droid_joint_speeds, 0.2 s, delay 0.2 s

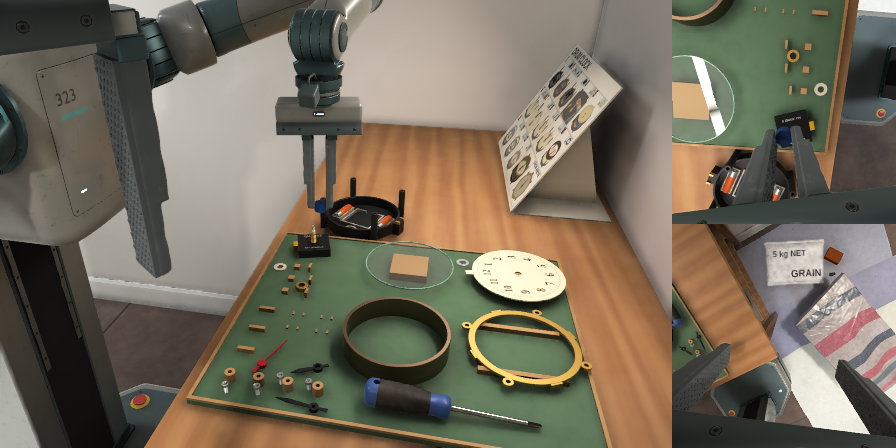R joints 151 71 -116 105 -63 116 -109, 427 -488 349, 0 0 -100, -58 -82 0, 128. L joints 109 33 -101 131 -77 79 18, 431 109 119, -1 0 -100, -98 -22 1, 18. Torso joints 618. Base. Camera 626 -665 508, -19 86 -48, 98 21 0

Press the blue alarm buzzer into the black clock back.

[0.00, 0.00, 0.00, -0.01, 0.00, 0.00, -0.01, 0.00, -0.12, 0.34, -0.03, -0.07, -0.14, 0.11, -1.28, 1.00, -0.002, 0.000, 0.000, 0.00]
